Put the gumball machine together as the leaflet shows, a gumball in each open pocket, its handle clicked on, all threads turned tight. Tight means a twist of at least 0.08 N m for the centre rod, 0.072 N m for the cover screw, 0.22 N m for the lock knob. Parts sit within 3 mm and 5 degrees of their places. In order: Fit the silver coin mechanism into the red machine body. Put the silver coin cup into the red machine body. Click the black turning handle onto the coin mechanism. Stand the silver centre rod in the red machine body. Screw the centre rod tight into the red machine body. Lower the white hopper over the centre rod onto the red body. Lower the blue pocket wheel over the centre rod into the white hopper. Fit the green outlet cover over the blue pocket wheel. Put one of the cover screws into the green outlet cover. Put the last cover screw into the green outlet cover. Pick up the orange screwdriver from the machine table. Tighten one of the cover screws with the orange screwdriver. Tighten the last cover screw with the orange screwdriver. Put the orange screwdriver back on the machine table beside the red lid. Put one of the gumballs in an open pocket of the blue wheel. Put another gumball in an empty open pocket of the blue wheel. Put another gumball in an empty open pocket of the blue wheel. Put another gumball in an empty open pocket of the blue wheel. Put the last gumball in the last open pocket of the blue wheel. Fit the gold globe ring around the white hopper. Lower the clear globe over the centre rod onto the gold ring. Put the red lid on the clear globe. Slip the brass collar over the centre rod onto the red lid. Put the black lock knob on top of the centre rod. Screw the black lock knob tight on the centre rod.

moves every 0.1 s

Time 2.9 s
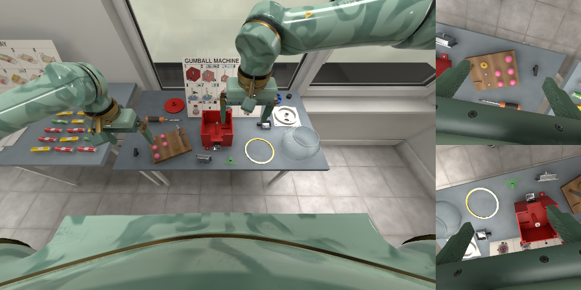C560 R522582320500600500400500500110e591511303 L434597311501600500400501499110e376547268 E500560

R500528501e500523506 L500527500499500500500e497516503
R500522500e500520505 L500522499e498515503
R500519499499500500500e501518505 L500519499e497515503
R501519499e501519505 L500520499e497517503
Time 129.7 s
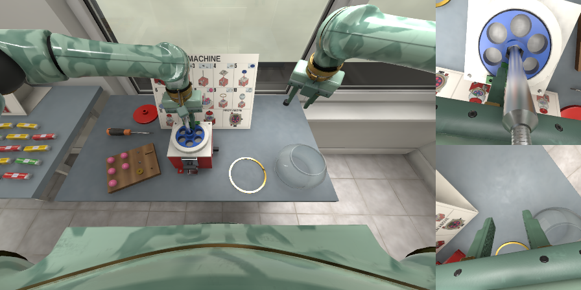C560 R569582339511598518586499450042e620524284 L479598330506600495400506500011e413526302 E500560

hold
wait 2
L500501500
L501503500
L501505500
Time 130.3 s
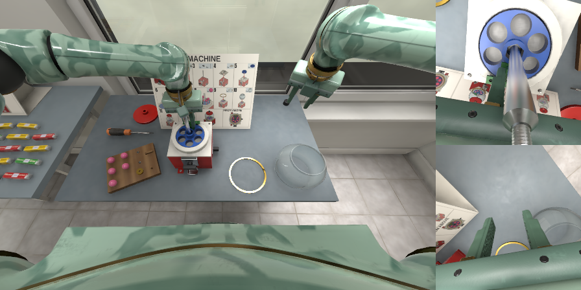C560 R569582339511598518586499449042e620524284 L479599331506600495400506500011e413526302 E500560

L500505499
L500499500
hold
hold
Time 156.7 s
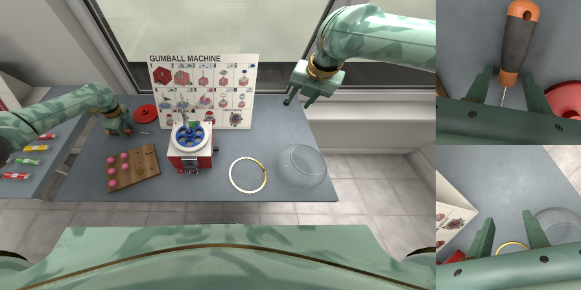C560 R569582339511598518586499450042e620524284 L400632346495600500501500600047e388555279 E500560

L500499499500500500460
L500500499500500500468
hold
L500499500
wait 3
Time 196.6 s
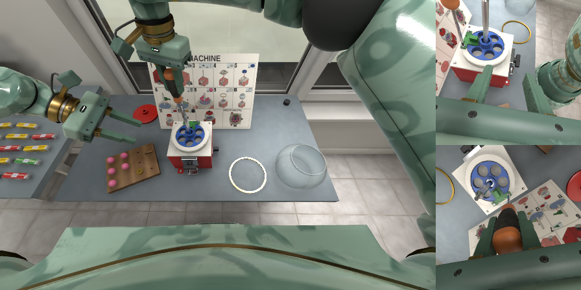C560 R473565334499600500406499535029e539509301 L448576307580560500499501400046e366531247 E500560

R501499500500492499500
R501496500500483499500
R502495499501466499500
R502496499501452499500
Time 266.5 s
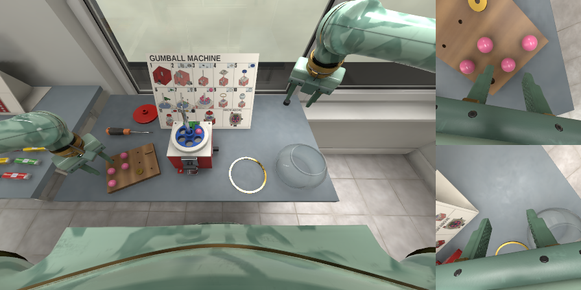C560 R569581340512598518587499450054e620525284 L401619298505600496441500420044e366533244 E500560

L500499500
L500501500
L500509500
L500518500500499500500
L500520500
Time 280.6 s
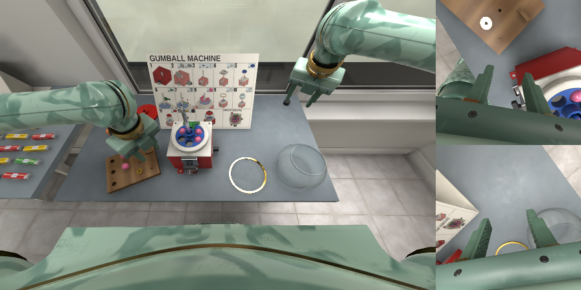C560 R569581340511598518587499450054e620525284 L446599303494600504558500582044e381540277 E500560

L450523512500501500500
L451524513
L451525514
L452525513
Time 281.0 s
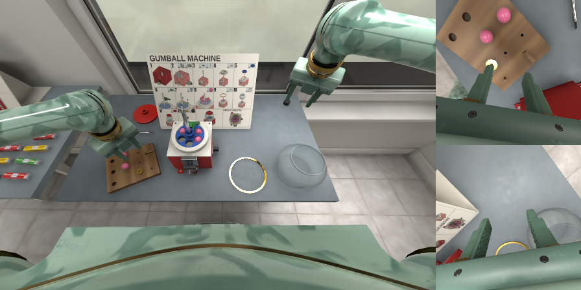C560 R569581340511598518587499450054e620525285 L426610308495600504558500581044e373542262 E500560

L455524513500501501500
L464519511
L474514508
L486507504
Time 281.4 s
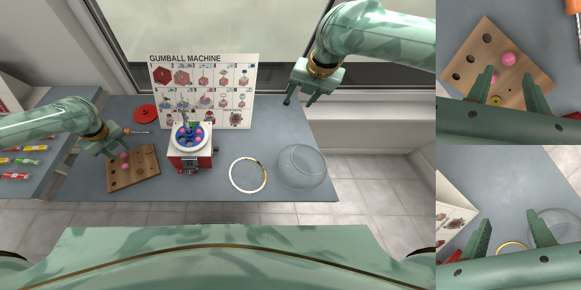C560 R569581340512598518587499450054e620525284 L411617313494600503559501581044e370543256 E500560

hold
hold
hold
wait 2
L501499500
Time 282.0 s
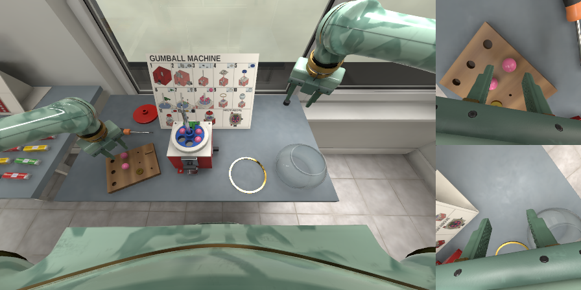C560 R569581340512598518587499450054e620525285 L409619314494600504559500581044e370543256 E500560

hold
hold
hold
L501510500501500500500
L501519500501500499500
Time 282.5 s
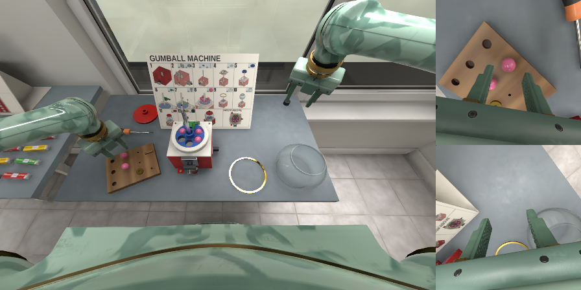C560 R569581340512598518587499450054e620525285 L409619314494600504559500581044e370544256 E500560

L501522499
L500519499
L500511499
hold
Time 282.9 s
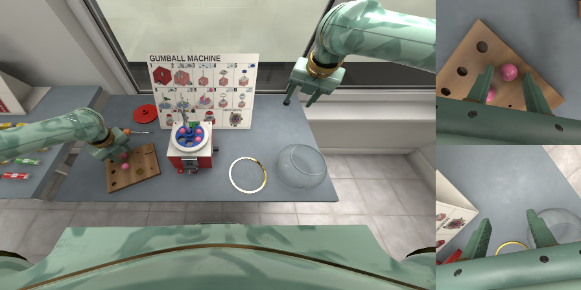C560 R569581340512598518587499450054e620525285 L409628314495600505559499581044e371547257 E500560

hold
L500499500500500500477
hold
L500500500
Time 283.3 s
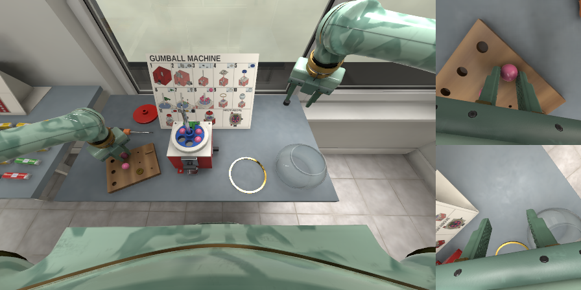C560 R569581340512598518587499450054e620525285 L409628314495600505559499581024e371547257 E500560

hold
hold
L500499499500500500497
hold
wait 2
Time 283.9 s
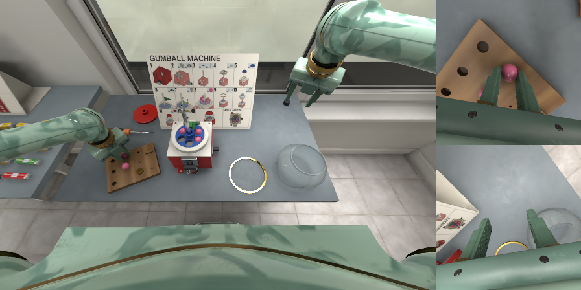C560 R569581340512598518587499450054e620525285 L409628314495600505559499581023e371547257 E500560

L500489500
L502477500500501500500
L510468500501507500500
L521466501500515500500
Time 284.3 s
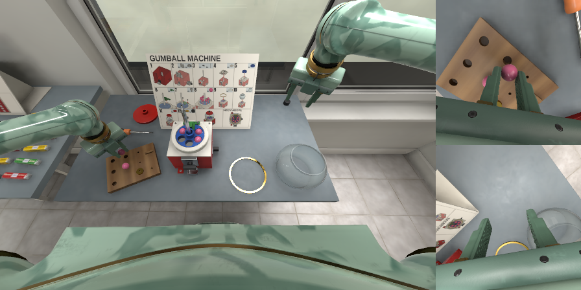C560 R569581340512598518587499450054e620525285 L412618314495600506564499577023e371544256 E500560

L534467502500523500500
L542470502500529500500
L546473502500532500500
L548474502499534501500
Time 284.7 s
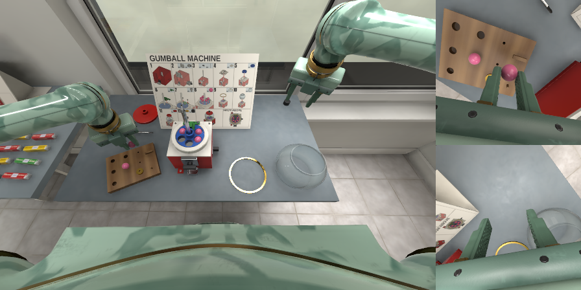C560 R569581340512598518587499450054e620525285 L429606315497600507590499544023e374543264 E500560

L550476502499534501500
L550478502500534500500e522496535
L550481502500534499500
L551483502500534500500
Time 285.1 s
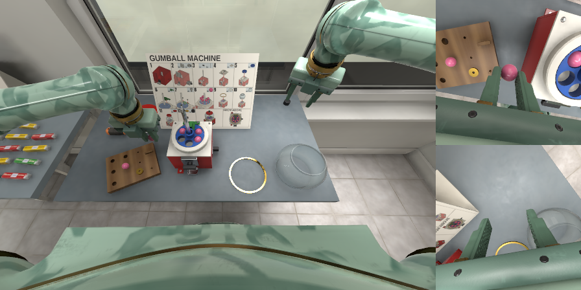C560 R569581340512598518587499450054e620525285 L450597315500600508600500496023e383542278 E500560

L552486502500534500500
L551488503500533500500
L541492502500526500500
L528495501500518499500
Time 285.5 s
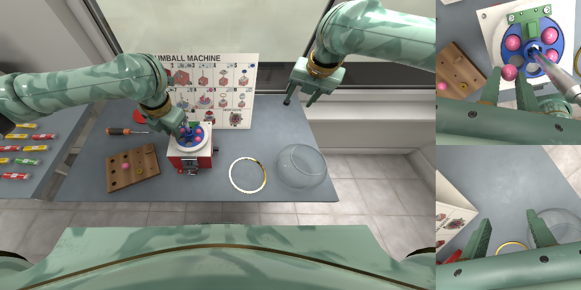C560 R569581340512598518587499450054e619525284 L469593316502600507589501455023e397542291 E500560

L514498500500509499500
hold
L500500500500500500500
hold
L500501500
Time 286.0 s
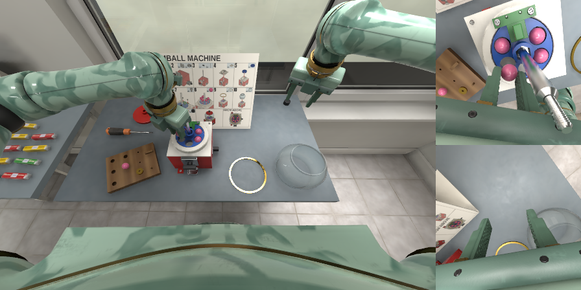C560 R569581340512598518587499450054e620525284 L471593316503600507587500450023e400543293 E500560

L499507500500502499500
L498515500500503499500
L498517499
L499514499
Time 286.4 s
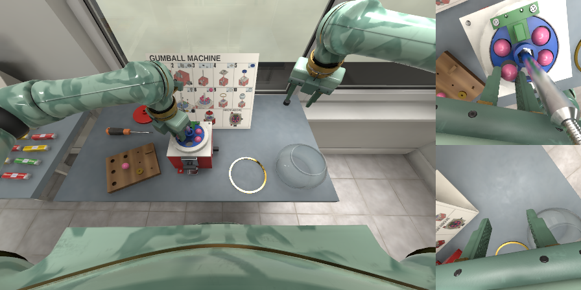C560 R569581340512598518587499450054e620525284 L471597317504600506585500448023e399547292 E500560

L500508499
L500503499500500500507
L500500499
hold
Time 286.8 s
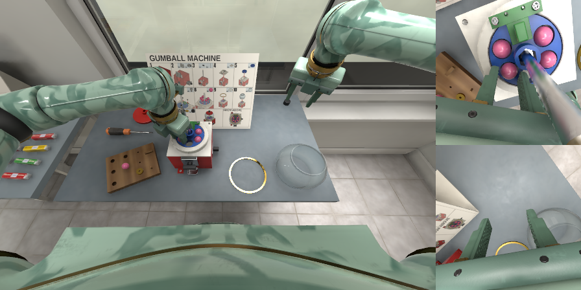C560 R569581340512598518587499450054e620525284 L471600316504600506585500448030e399548292 E500560

L500499500
hold
hold
hold
L500490500
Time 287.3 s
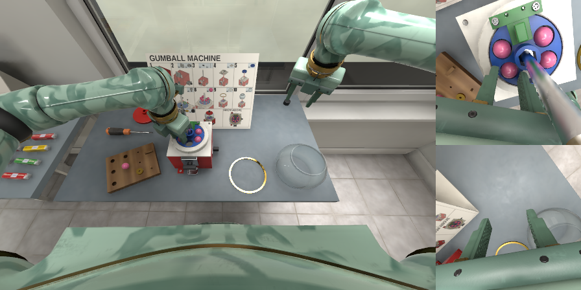C560 R569581340512598518587499450054e620525284 L471600317504600506585500448030e399548292 E500560

L499480499500500500514
L492477497
L483482495500499500500
L468493491500497500500
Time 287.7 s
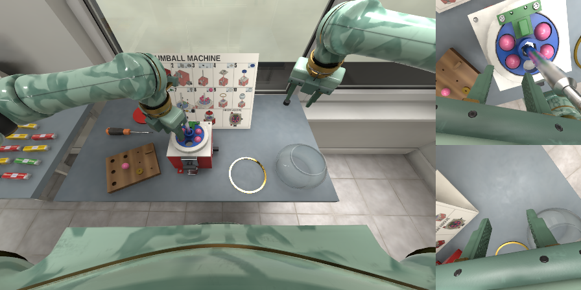C560 R569581340511598518587499450054e619525284 L469593316504600507585500448044e396543291 E500560

L455505487499496500500
L450516485499496500500
L450521486499496501500
L452524487500496501500
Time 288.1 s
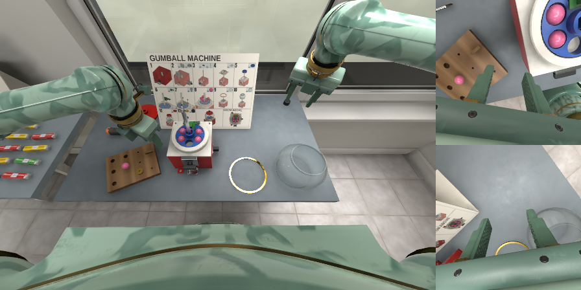C560 R569581340511598518587499450054e620525285 L449597311504600506588499453044e381544276 E500560

L452526487500496501500
L453527487500496500500
L453527488500496500500
L454527488500496500500
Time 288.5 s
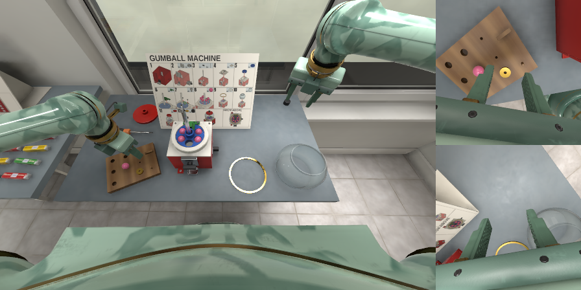C560 R569581340511598518587499450054e620525284 L429608306503600507591500458044e371544257 E500560

L457527489500496501500
L466522491500497501500
L476515493500497500500
L487508496
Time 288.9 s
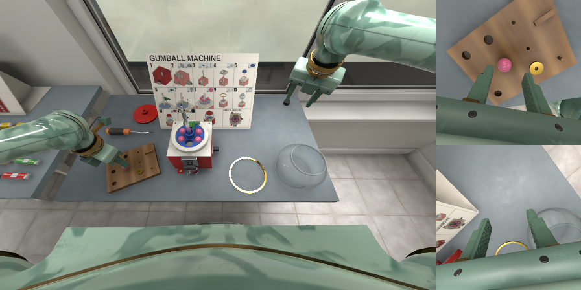C560 R569581340511598518587499450054e620525284 L414618302503600507593500463044e367541246 E500560

hold
hold
hold
L501509500
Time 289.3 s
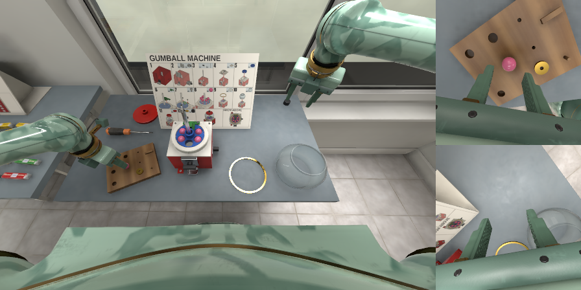C560 R569581340512598518587499450054e620525284 L413619302503600507593500464044e367541245 E500560

L501518500
L501521500
L501518499
L500511499500500501500
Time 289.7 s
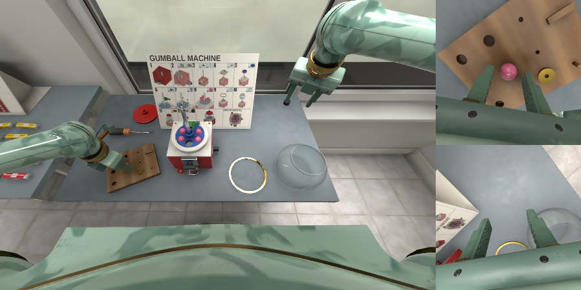C560 R569581340512598518587499450054e620525284 L413627302503600506593500464044e368544247 E500560

hold
hold
hold
L500499500500500500477
hold
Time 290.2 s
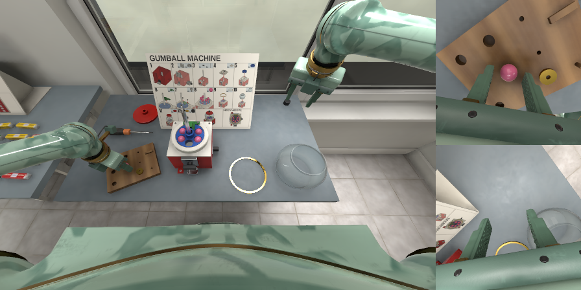C560 R569581340512598518587499450054e620525284 L413627302502600506593501464035e368545248 E500560

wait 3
L500500499500500500497
hold
hold
L500499500
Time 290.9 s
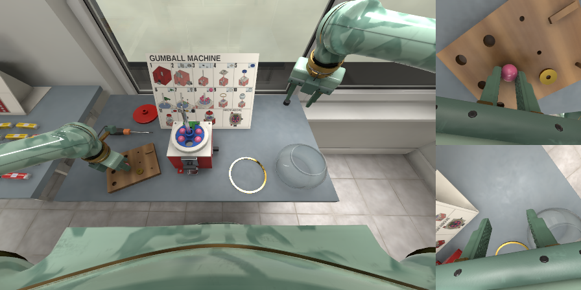C560 R569581340512598518587499450054e620525284 L413628302502600506593501464023e368545248 E500560

L500493500
L501482500
L507471501500499500500
L519464502500497500500
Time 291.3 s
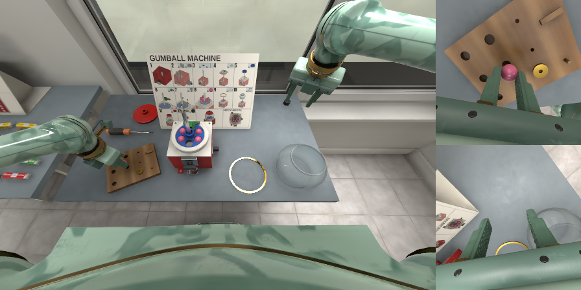C560 R569581340512598518587499450054e620525285 L415619302502600507594501465023e368543247 E500560

L531463504500495500500
L541466505500493500500
L547469506500492500500
L550471506500492500500
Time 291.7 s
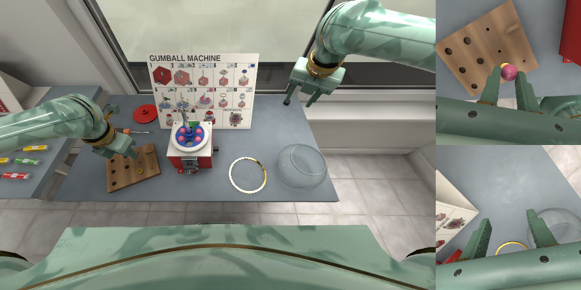C560 R569581340512598518587499450054e620525285 L432605304501600507597500474023e371545257 E500560

L551473507500492500500e525501550
L552475507500491500500
L553477507500491500500
L554481508500491500500
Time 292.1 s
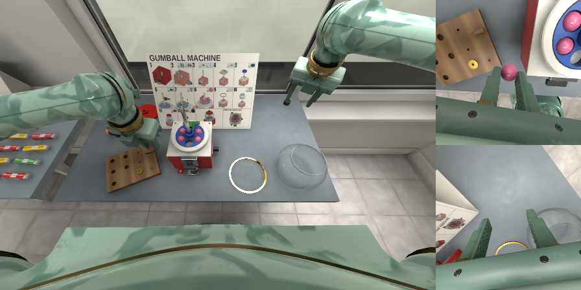C560 R569581340512598518587499450054e620525284 L451596307501600507599501484023e383544278 E500560

L554487509500491500500
L555492510500491500500
L548497510500492499500
L538499508500494499500
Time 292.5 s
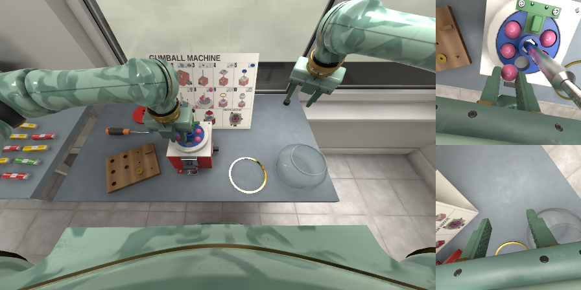C560 R569581340512598518587499450054e619525284 L475592311499600507600501498023e402541295 E500560

L523500505501496499500
L510500502
L502500500
hold
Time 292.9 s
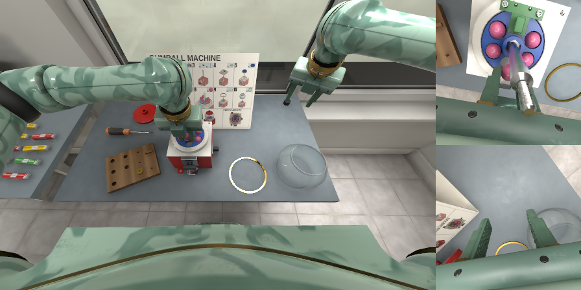C560 R569581340512598518587499450054e620525284 L479592312499600507600501500023e408541298 E500560

hold
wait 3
L499500500
hold
hold
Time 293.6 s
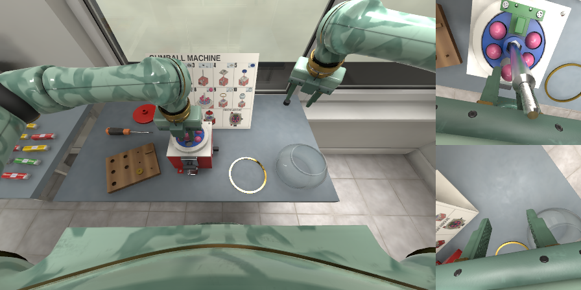C560 R569581340512598518587499450054e620525284 L479593312500600507600500500023e407541298 E500560

hold
L499507498499502500500
L499515498499503500500
L499518498
L500514499500501499500
